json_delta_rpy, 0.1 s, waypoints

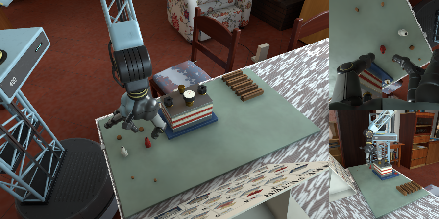R 581 -134 103, -5 2 -100, -94 35 6, 49, tips 0 -37 176, 30 124 157, 0 35 178, -30 124 157. Base. Camera 719 -607 709, -9 68 -73, 100 3 -9

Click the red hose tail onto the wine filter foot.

{"arm": {"position": {"x": -0.7, "y": 0.3, "z": -3.3}, "rotation": {"roll": -0.2, "pitch": 0.0, "yaw": 0.2}, "thumb": {"thumb_x": 0.0, "thumb_y": -0.7, "thumb_z": -0.7}, "index": {"index_x": 0.0, "index_y": -0.1, "index_z": 0.2}, "middle": {"middle_x": 0.0, "middle_y": -0.4, "middle_z": -0.6}, "ring": {"ring_x": 0.0, "ring_y": 0.0, "ring_z": 0.2}}, "base": {"forward": -0.4, "left": 0.0, "turn_left": 0.0}}
